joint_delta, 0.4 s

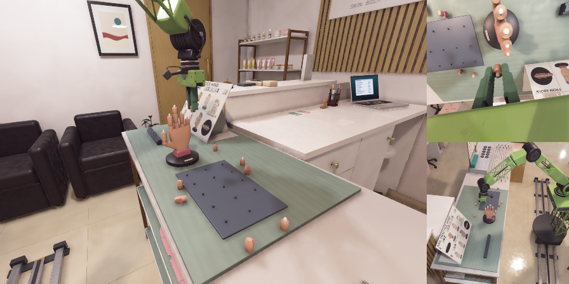R joints -15 43 83 0 54 21, 935 232 209, 0 0 -100, 10 99 0, 17. Torso joints 690. Base. Camera 525 -340 362, 61 70 -37, 74 -67 -3

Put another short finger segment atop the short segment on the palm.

R482496504502500517483 B500500500
